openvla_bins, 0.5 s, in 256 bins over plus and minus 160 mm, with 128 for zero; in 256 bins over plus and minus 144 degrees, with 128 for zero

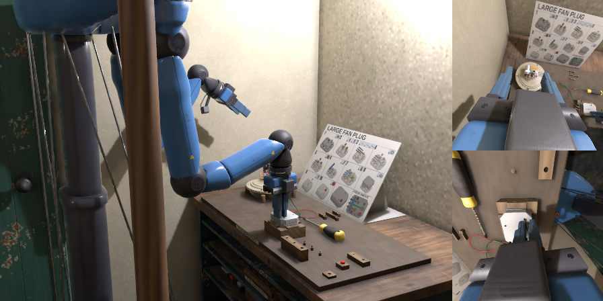R 166 192 1569, 2 97 23, -83 14 -54, 10. L 59 -147 1907, 71 54 45, 41 20 -89, 62. Base. Camera 638, -2 -97 -23

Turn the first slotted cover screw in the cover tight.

128 128 128 127 75 116 28 128 128 128 128 128 128 169 128 128 128
